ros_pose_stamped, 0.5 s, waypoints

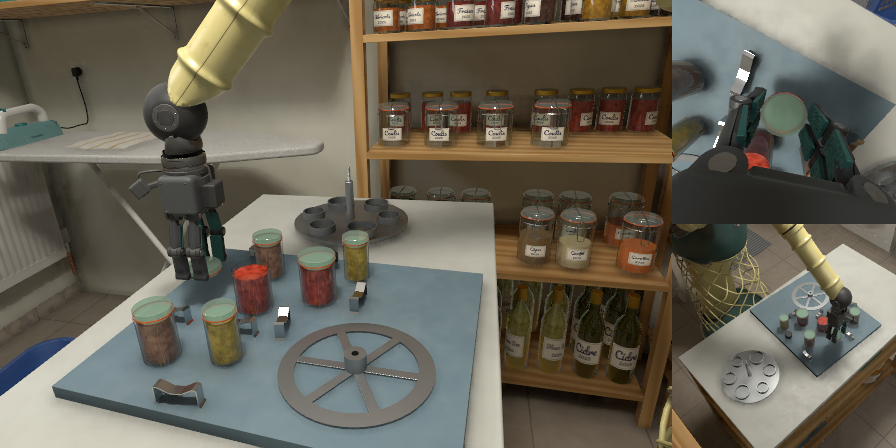R 885 -190 87, 1 0 -100, -13 -99 0, 55. Base. Camera 614 481 410, 7 -93 -37, -100 -6 -6
pose: {position: {x: 0.8847, y: -0.1899, z: 0.0871}, orientation: {x: 0.998, y: -0.067, z: 0.005, w: 0.001}}
gripper: {position: 0.0555}
base: {forward: 0.0000, left: 0.0000, turn_left: 0.000}

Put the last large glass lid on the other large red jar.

pose: {position: {x: 0.8221, y: -0.1651, z: 0.1369}, orientation: {x: 0.997, y: -0.078, z: 0.001, w: -0.001}}
gripper: {position: 0.0472}
